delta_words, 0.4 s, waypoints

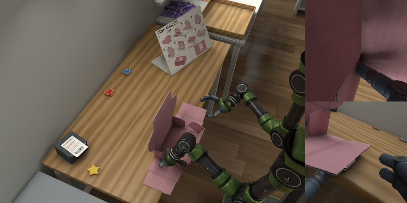R 294 1339 1155, -98 17 2, -5 -39 92, 67, tips 0 -43 146, 12 41 147, -12 41 146. L 55 1353 826, -28 84 47, -51 28 -81, 0, tips 0 7 143, 12 -7 147, -12 -7 145. Base. Camera 2156, 0 75 67, 100 0 0

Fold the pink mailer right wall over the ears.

R left 18 up 51 near 27 tipnear 22 tipright 2 open 1t500499500i500500500m500500500 L right 2 down 8 tipright 1 open 1t500483492i500518491m500515493
